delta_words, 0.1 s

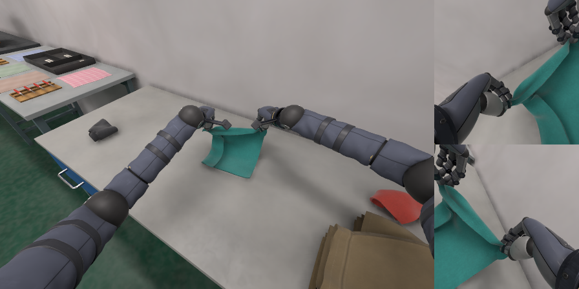R 177 457 611, 0 94 33, -25 -32 91, 0, tips 16 38 125, 21 54 126, 4 53 126, -12 47 122, -28 49 110. L -33 455 610, 1 94 33, -24 32 -91, 1, tips 14 -41 123, 21 -57 125, 4 -56 126, -12 -50 122, -27 -52 109. Base. Head 0 42. Camera 1388, 0 67 74, 100 0 0

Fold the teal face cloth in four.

R left 4 up 8 near 2 tipaway 1 close 1t500517494i499488495m500494497r500501500l500500500 L left 5 up 8 near 2 tipaway 0 close 1t503488495i499509497m500505498r500500500l500500500 B500500500
